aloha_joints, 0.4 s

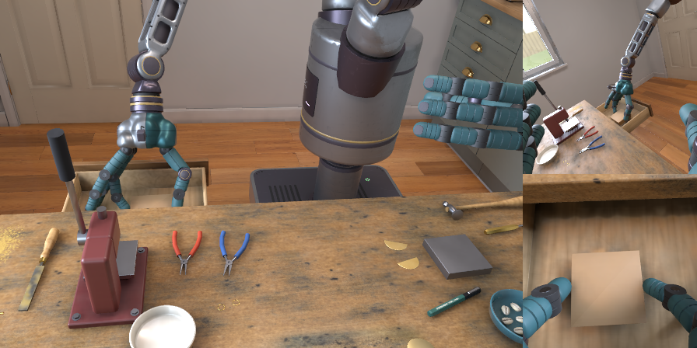R joints -20 82 13 71 -5 21 27, 678 418 666, 2 53 -85, 100 -3 0, 105, tips 0 -72 232, 37 138 225, 0 61 234, -37 142 224. L joints 108 32 0 94 48 115 -89, 123 681 1078, 86 -51 -7, -50 -79 -34, 202, tips 0 120 232, 37 -117 234, 0 -117 234, -37 -117 234. Torso joints 32. Camera 558 1355 1425, -15 -80 -58, -99 14 6
[1.878, 0.557, -0.006, 1.636, 0.844, 2.013, -1.560, 1.00, 0.000, 0.120, 0.232, 0.037, -0.117, 0.234, 0.000, -0.117, 0.234, -0.037, -0.117, 0.234, -0.341, 1.438, 0.220, 1.242, -0.085, 0.374, 0.468, 0.52, 0.000, -0.072, 0.232, 0.037, 0.138, 0.225, 0.000, 0.061, 0.234, -0.037, 0.142, 0.224, 0.032]

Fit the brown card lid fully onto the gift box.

[1.879, 0.557, -0.006, 1.636, 0.844, 2.013, -1.560, 1.00, 0.000, 0.120, 0.232, 0.037, -0.117, 0.234, 0.000, -0.117, 0.234, -0.037, -0.117, 0.234, -0.348, 1.397, 0.216, 1.276, -0.078, 0.375, 0.481, 0.61, 0.000, -0.082, 0.232, 0.037, 0.148, 0.219, 0.000, 0.073, 0.234, -0.037, 0.149, 0.218, 0.033]
